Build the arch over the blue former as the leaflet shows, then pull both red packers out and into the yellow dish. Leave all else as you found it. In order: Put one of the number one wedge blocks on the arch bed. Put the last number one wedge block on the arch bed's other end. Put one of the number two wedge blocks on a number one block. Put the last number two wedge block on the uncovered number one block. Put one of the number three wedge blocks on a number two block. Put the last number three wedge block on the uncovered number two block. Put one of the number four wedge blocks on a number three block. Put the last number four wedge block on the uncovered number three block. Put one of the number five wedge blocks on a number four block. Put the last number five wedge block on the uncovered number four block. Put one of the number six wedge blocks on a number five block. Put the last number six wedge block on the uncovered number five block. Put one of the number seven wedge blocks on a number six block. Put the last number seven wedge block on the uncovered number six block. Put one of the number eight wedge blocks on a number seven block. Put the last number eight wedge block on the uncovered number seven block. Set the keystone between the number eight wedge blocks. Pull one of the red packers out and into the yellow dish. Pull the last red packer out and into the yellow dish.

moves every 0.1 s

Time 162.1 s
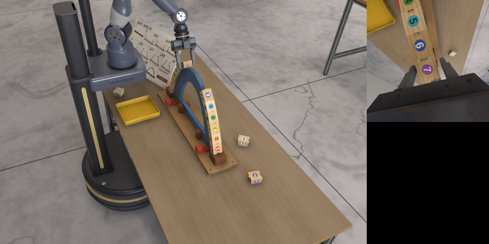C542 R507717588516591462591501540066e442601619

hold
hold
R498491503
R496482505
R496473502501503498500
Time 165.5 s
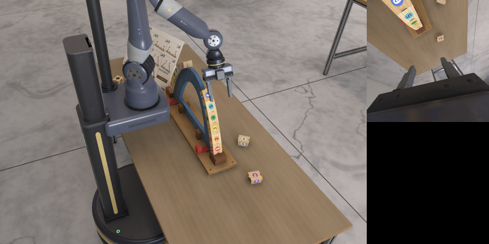C542 R540702507518592467596490525066e463599541

hold
hold
hold
R508514495504507497500
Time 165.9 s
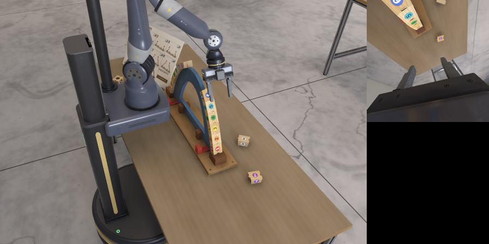C542 R540703506518593467597489523066e463599541

R517529489508515493500
R524542485511521491500
R527548484513525490500
R530554483514528490500
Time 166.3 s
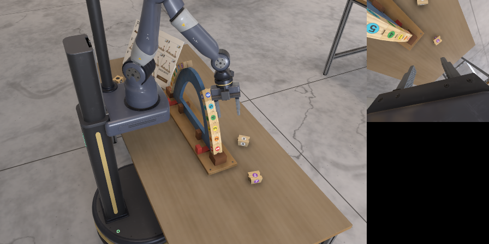C542 R549719501521595475597477493066e482603534

R530554483515529490500
R530555482516529490500
R530555482517530491500
R530554482517531493500
